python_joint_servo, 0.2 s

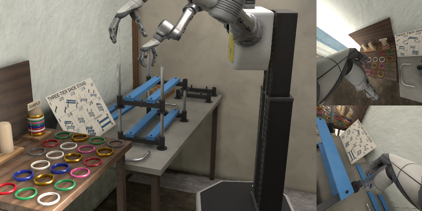R joints 83 84 -105 134 38 -41 74, 560 -269 321, -1 0 -100, 94 34 -1, 30, tips 15 27 134, 26 73 135, 7 74 135, -11 43 69. L joints 88 94 -64 93 -90 86 -141, 572 434 581, -14 -5 -99, -94 -31 14, 104, tips 9 10 133, 25 -112 135, 6 -113 135, -11 -113 131. Torso joints 742. Base. Camera 355 2009 809, 6 -95 -31, -100 -7 0
right.servo_j([1.440, 1.471, -1.835, 2.331, 0.667, -0.720, 1.288])
right.gripper.move(0.030)
right.move_thumb(0.015, 0.027, 0.134)
right.move_index(0.026, 0.073, 0.135)
right.move_middle(0.007, 0.074, 0.135)
right.move_ring(-0.011, 0.043, 0.069)
left.servo_j([1.538, 1.633, -1.116, 1.626, -1.576, 1.500, -2.463])
left.gripper.move(0.104)
left.move_thumb(0.009, 0.010, 0.133)
left.move_index(0.025, -0.112, 0.135)
left.move_middle(0.006, -0.113, 0.135)
left.move_ring(-0.011, -0.113, 0.131)
torso.move(0.742)
base.move(0.000, 0.000, 0.000)

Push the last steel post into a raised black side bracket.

right.gripper.move(0.029)
right.move_thumb(0.015, 0.028, 0.134)
right.move_index(0.025, 0.073, 0.135)
right.move_ring(-0.011, 0.043, 0.071)
